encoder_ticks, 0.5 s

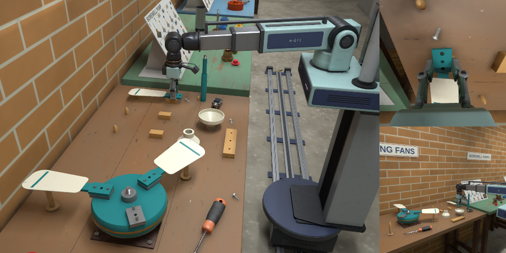R joints -11 87 87 106 0 -87 11, 688 124 909, -1 0 -100, -1 100 0, 37. Torso joints 683. Base. Camera 437 1435 1601, 11 -83 -54, -99 -15 2
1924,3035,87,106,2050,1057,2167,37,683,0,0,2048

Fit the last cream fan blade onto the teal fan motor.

1915,3078,89,108,2050,1014,2141,27,683,0,0,2048
